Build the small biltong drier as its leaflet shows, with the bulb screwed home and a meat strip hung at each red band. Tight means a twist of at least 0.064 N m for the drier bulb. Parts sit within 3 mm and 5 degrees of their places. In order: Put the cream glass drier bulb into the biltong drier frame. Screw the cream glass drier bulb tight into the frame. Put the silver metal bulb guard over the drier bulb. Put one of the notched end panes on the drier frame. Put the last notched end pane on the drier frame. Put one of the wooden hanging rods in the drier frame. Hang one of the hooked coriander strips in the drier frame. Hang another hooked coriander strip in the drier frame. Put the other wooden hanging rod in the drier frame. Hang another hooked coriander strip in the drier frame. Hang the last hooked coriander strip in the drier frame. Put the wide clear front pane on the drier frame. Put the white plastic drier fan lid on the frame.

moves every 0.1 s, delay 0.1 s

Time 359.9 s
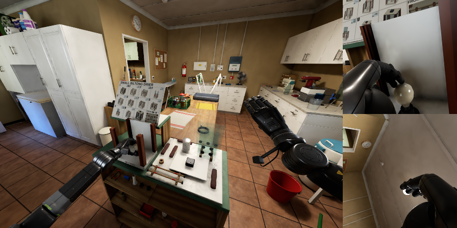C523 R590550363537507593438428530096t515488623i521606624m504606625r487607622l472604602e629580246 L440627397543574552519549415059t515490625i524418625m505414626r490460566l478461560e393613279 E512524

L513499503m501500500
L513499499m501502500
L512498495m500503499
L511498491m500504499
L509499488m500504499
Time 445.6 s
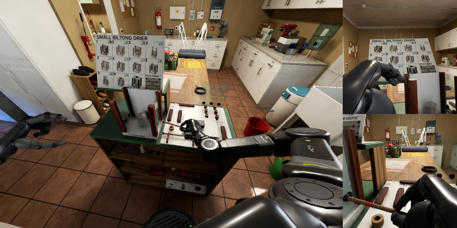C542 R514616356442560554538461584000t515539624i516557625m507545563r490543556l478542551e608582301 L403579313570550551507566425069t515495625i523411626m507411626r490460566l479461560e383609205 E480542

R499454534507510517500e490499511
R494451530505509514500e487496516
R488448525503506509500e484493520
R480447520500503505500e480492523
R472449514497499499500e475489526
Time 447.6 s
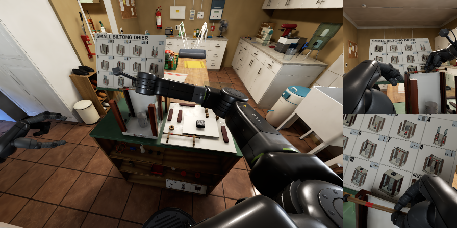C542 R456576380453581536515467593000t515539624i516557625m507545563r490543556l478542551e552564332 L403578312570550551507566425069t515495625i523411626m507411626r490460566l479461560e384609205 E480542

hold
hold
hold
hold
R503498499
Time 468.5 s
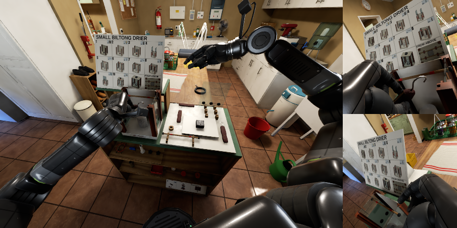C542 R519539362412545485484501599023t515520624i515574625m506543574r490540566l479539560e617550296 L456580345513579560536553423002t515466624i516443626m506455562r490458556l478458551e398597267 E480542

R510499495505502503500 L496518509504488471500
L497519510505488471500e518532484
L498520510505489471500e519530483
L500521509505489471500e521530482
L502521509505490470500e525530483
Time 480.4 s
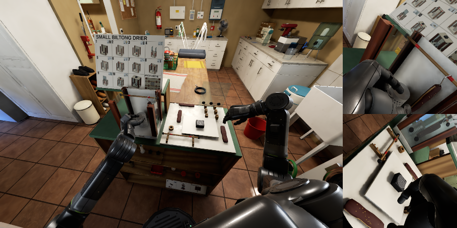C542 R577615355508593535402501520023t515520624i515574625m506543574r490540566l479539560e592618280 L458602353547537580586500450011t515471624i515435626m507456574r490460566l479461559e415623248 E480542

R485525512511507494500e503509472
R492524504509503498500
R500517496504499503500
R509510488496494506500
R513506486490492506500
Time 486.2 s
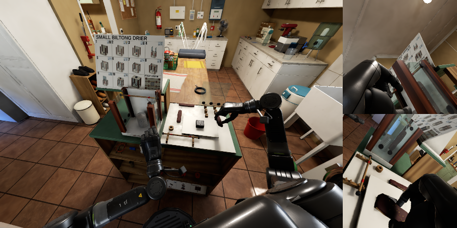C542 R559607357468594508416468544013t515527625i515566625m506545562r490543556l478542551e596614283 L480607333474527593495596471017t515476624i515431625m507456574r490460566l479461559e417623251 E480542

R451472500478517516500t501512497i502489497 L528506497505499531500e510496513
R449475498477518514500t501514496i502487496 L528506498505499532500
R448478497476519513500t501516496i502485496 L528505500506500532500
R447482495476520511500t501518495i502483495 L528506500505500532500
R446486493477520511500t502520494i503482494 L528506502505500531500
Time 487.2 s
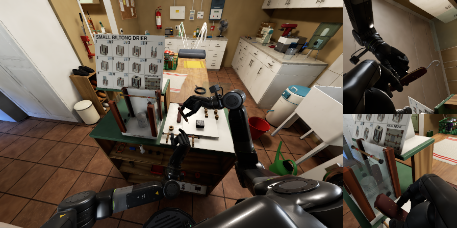C542 R509593351429569484475498597012t514528624i515566625m506545562r490543556l478542551e573622291 L507611336470477593414548484017t515476624i515431625m507456574r490460566l479461559e426617264 E480542

R476503495494512504500 L507498511502501511500
R488501496497506502500t501513496i503487496
Rt500508498i501491498
hold
R500499499i501492498 L499499499500500500500
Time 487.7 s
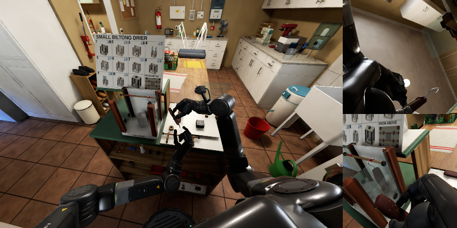C542 R503594350425565488486503599013t514527624i515566625m506545562r490543556l478542551e568624290 L509610339474472592409540486017t515476624i515431625m507456574r490460566l479461559e426615266 E480542

L498499500
L497500507504499502500
L495501514507498504500e505493509
L494499519507498504500e505491511
L493495520504498502500e503491511
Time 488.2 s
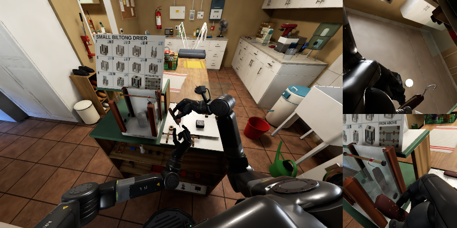C542 R503594350425565488486503599013t514527624i515566625m506545562r490543556l478542551e568624290 L508610343473465590408537487017t515476624i515431625m507456574r490460566l479461559e427613269 E480542

L493492519
L493492517
L496494510
hold
R499499499
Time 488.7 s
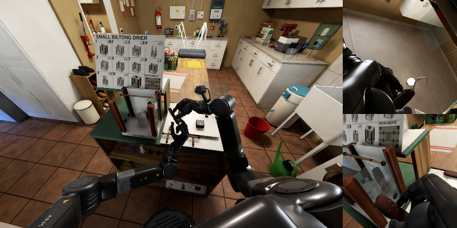C542 R503594350425565488486503599013t514527624i515566625m506545562r490543556l478542551e568624290 L506608350472464589408537486017t515476624i515431625m507456574r490460566l479461559e428610271 E480542

L499499499
hold
Lt500494500i500504500
hold
Li500504500
Lt500495500i500504500
Lt500496500i500504500
Lt500496500i500504500
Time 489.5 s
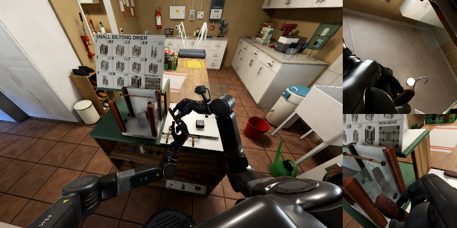C542 R503594350425565488486503599013t514527624i515566625m506545562r490543556l478542551e568624290 L506608350472464589408537486007t515469624i515436625m507456574r490460566l479461559e428610271 E480542

Lt500496500i501504500
Lt500496500i501504500
Lt500495500i501505500
Lt500497499i500503499
Rt502509498i501491498m500500501 Lt500493497i500507497m500500498r500500498l500500498
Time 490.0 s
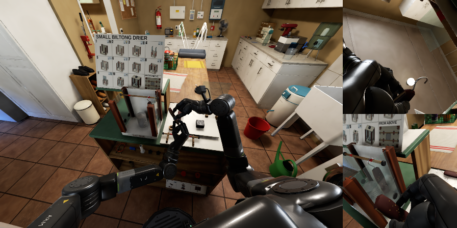C542 R503594350425565488486503599013t514527624i515566625m506545562r490543556l478542551e568624290 L506608350472464589408537486002t515465625i516440626m507456574r490460566l479461559e428610271 E480542

Lt501489496i502511496m500500497r500500497l501500497
Lt501489496i502510496
Li502510497m500500497r500500497l501499497
Lm500500497r500500497
Lt501489497m500500497l500500498
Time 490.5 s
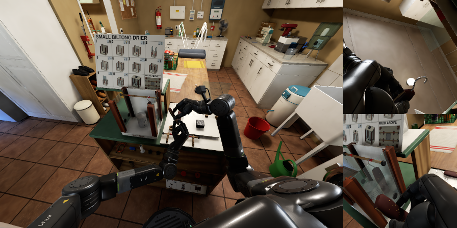C542 R503594350425565488486503599013t514527624i515566625m506545563r490543556l478542551e568624290 L506608350472464589408537486001t515464624i516441625m507456570r490460562l479460556e428610271 E480542

Lm500500497r500500497l500500498
hold
Lm500500497r500499497l500499498
hold
Lm500500497r500499498l500499498
R501498499
R507492500
R514485501 Lm500499498r499499499
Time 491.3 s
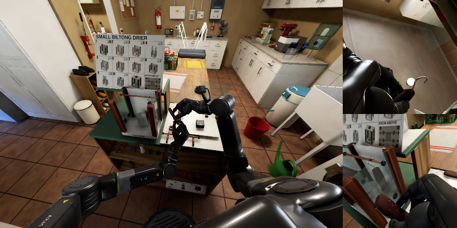C542 R503594350425565488486503599013t514527624i515566625m506545563r490543556l478542551e568624290 L506608350472464589408537486001t515464624i516440625m507456564r490459557l478459551e428610271 E480542

R521478502t502510498i501490497
R525474502t503511498i501488497 L498499498500501499500
R525470500501500499500t500496501i499505501m500498511r500497510l501497509 L490496491500502495500
R522466497503500498500 L480492483499504491500
R518470497504501496500i499507502 L466489473498507484500
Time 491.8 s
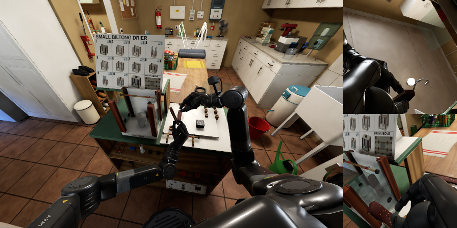C542 R514583351426566488486502599002t515534623i516560624m507543568r490541561l479540555e574617297 L504607348473466590409540487001t515464624i516440625m507455562r490458556l478459551e424611270 E480542

R515481500505501495500t500497501r500500502l500500502 L456487466498509478500t503490496r500499499
R517500509505502496500r500500501 L450487463499509472500e457500475
R520517517505503497500 L449487464499509469500e460499474
R524531524504505497500 L451489468499509468500e466499474
R525538527504505498500 L453491473499509467500e471500473
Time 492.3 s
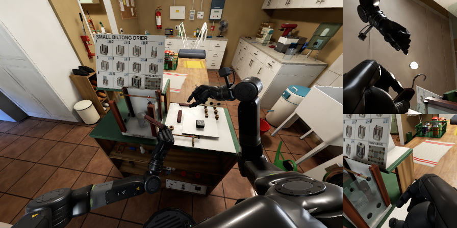C542 R523581356429571496489495599009t515529625i515565625m507543574r490540566l479539559e580616295 L484603334475480595431572497001t517464624i516440625m507455562r490457556l478459551e404611258 E480542

R524542528504506498500 L456492478499507466500e478502475
R522545526504506498500 L459494482499506466500e484503477
R520547524504506498500 L463496488499505466500t499490497i501511496e490505481
R517549521505507497500 L466497493499504465500e495505484
R512551516506508497500 L470499498498503465500e500507488
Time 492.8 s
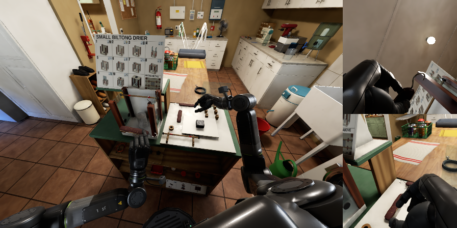C542 R534603369432573507498489599009t515529625i515565625m507543574r490540566l479539559e580623283 L464601325479495598479598501001t517464624i516440625m507455562r490457556l478459551e396612248 E480542

R505550508507509495500 L473499502498502466500e504508491
R494546495507509494500 L476501507498501466500e508510495
R483536483508508493500 L479501512498500465500e512510498
R471522470508507493500 L484502516498499465500e516510502
R464511461508507492500e474514452 L486502520497498466500e519510505
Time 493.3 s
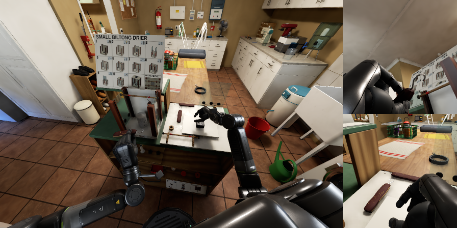C542 R535623370439576522509479597009t515529625i515565625m507543574r490540566l479539559e574631269 L454601328483508598529596497001t516464624i516441625m507455562r490457556l478459551e398615245 E480542

R461502457507506492500e487509457 L489502524496498466500e521510509
R462496459507504493500e501503467 L491501527496498466500e523509511
R469494467505502495500e506500479 L494499530496497466500e526508514
R478495476503501497500e500500485 L495498532496496466500e528506516
R488497488501501498500e496501492 L495496534496496466500e528503518
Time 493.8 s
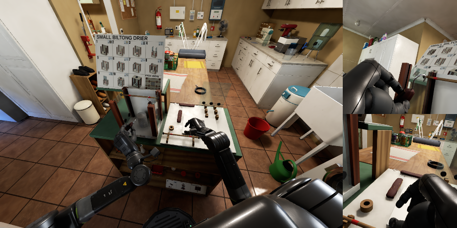C542 R518625352451579536514466593009t515529625i515565625m507543574r490540566l479539559e569634251 L449603341489523597580560495001t516464624i516441625m507455562r490457556l478459551e411620251 E480542

R494499495 L494493535496497466500e527500520
L491488534496497467500e525497521
L489484532497497469500e522494521
R500499500 L489483528498498476500e516492519
L490486523499499483500e510492516
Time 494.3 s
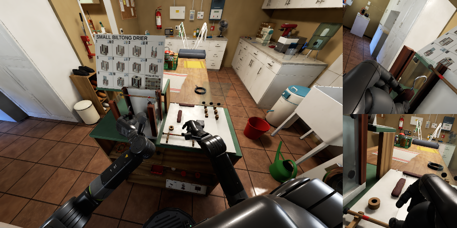C542 R516624350452580537514465593009t515529625i515565625m507543574r490540566l479539559e568635249 L446600355498531595599515497001t516464624i516441625m507455562r490457556l478459551e420619259 E480542

L493492514499499491500
hold
hold
hold
L500499509501499502500
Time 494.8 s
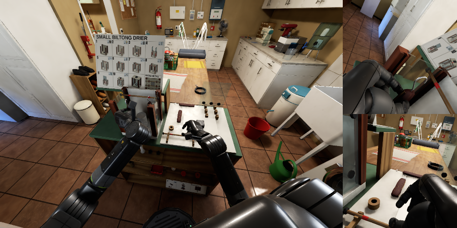C542 R516624350452580537514465593009t515529625i515565625m507543574r490540566l479539559e568635249 L444596362501532595600499499001t515464624i516441625m507455562r490457556l478459551e424617263 E480542

L500499520501498503500
L500499529
L499500529
L499499526e505487515
L499500522
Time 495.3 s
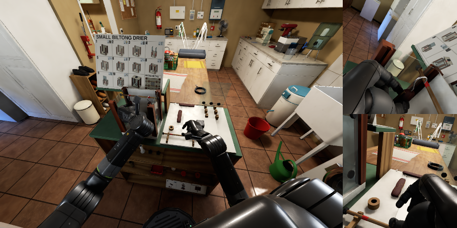C542 R516624350452580537514465593009t515529625i515565625m507543574r490540566l479539559e568635249 L444597372499532595600502501001t515464624i516441625m507455562r490457556l478459551e427613268 E480542

L499501517
L499504513
L499506508
L499508505
L499509502
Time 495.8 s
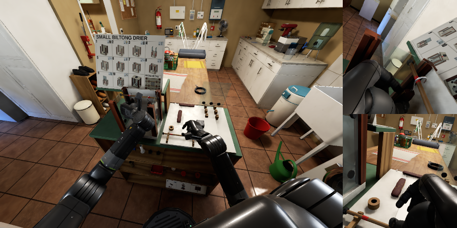C542 R516624350452580537514466593009t515529625i515565625m507543574r490540566l479539559e568635249 L444599380499532595600502501001t515464624i516441625m507455562r490457556l478459551e429610272 E480542

L499508500
L499505499
hold
hold
Lt501492498i501508498
Lt500497499i500503499
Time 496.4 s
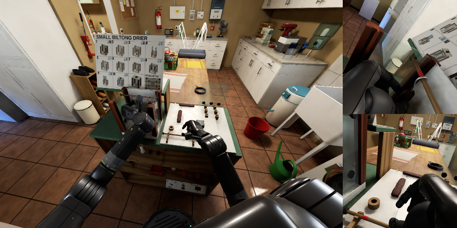C542 R516624350452580537514465593009t515529625i515565625m507543574r490540566l479539559e568635249 L444601380499532595600502501001t515464624i516441625m507455562r490457556l478459551e430610272 E480542

Lt500501500i500499500
Li500499500
Lt500502500i500498500
Lt500502500i500498500
Lt500503500i500497500
Lt500503500m500500502r500501502l500501502
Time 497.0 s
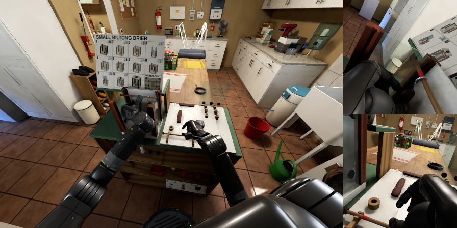C542 R516624350452580537514465593009t515529625i515565625m507543574r490540566l479539559e568635249 L444601380499532595600502501006t515467624i516438625m507455562r490457556l478459551e430610272 E480542

Lt500503500m500501507r500503503l501503503
Lm499501508r500502506l501502505
Lm499501507r500501504
Lt500501500i499500500m499499504
Lm500500502r500500502l500500502
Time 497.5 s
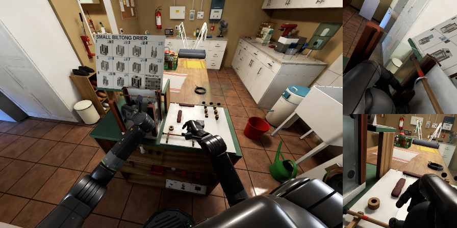C542 R516624350452580537514465593009t515529625i515565625m507543574r490540566l479539559e568635249 L444601380499532595600502501009t515470624i516436625m506456571r490460561l479461556e430610272 E480542

Lm500500502r500500502
L500499498m500500502r500500502l500500502
L500499490m500500502r500500502
L500499480r500500502l501500502
L499499469r500500502e488513483
L499499462l500500501e486515479
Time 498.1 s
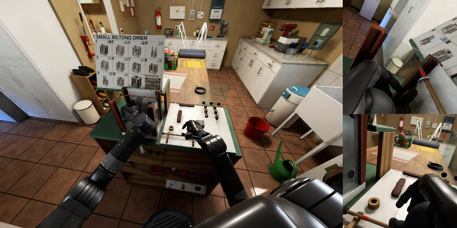C542 R516624350452580537514466593009t515529625i515565625m507543574r490540566l479539559e568635249 L444601375499532595600502501010t515471624i515435625m506456574r490460565l479461559e428613268 E480542

L499499456e485516475
L500500454e487517474
L500499459500501501500
L501498469499503503500
L503493483496508507500
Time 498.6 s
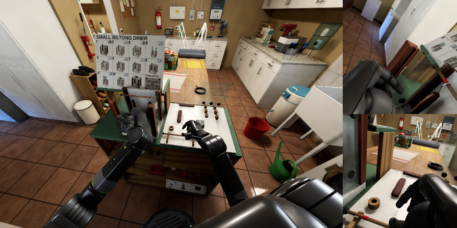C542 R516624350452580537514465593009t515529625i515565625m507543574r490540566l479539559e568635250 L444601356500532595600502499010t515471624i515435625m506456574r490460566l478461560e422620258 E480542

L506488495493513510500
L507483505490518514500e476484507
L509481511488521517500e473478513
L509479514487523519500e472473516
L510479516487523519500e475470519
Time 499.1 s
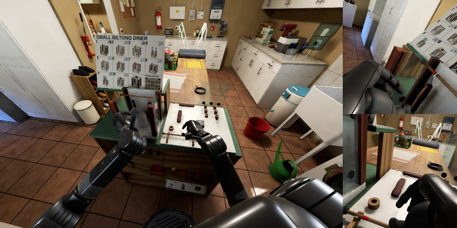C542 R516624350452580537514465593009t515529625i515565625m507543574r490540566l479539559e568635250 L448596355513544589596518477010t515471624i515435625m506456574r490460566l478461560e414615259 E480542

L509478517487523518500
L510479518487523518500
L509478519486523519500
L510479519486523519500
L510479520486523519500
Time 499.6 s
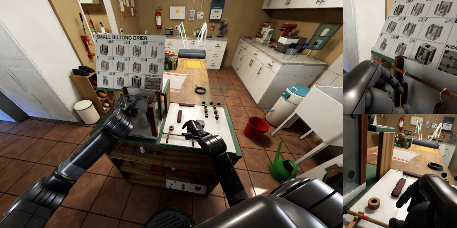C542 R516624350452580537514465593009t515529625i515565625m507543574r490540566l479539559e568635250 L454587364526570566567536435010t515471624i515435625m506456574r490460566l478461560e403596271 E480542

L510480520487522519500e494455522
L510481519487522519500
L510482519487522519500
L510484518486522519500
L510486518486522519500
